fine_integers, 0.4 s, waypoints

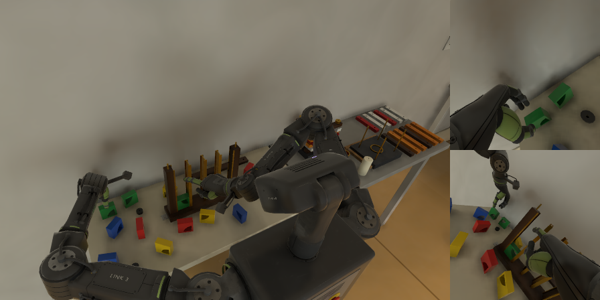R 407 38 921, 24 10 -96, 89 36 26, 0, tips 28 84 87, 27 144 96, 6 40 64, -10 38 59, -21 38 54. L 622 347 851, 0 0 -100, -100 -3 0, 37, tips 15 -21 125, 24 -73 125, 6 -73 125, -9 -40 66, -21 -39 59. Base. Camera -190 346 1736, 64 -40 -66, -49 -87 5
40750,3839,92149,16616,24692,3315,0,2809,8361,8739,2663,14363,9626,578,4027,6372,-999,3766,5887,-2138,3768,5428,62249,34735,85064,22521,-21875,19,3745,1450,-2078,12453,2363,-7338,12495,598,-7309,12505,-946,-4031,6567,-2111,-3886,5936,0,0,0

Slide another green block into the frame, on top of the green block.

40753,3835,92118,16625,24697,3301,0,2775,8304,8795,2671,14360,9631,582,3966,6422,-993,3785,5939,-2103,3761,5443,62591,34758,81223,22180,-22191,4,3740,1455,-2085,12405,2364,-7320,12492,595,-7294,12501,-946,-4042,6518,-2124,-3912,5909,-1,0,-2
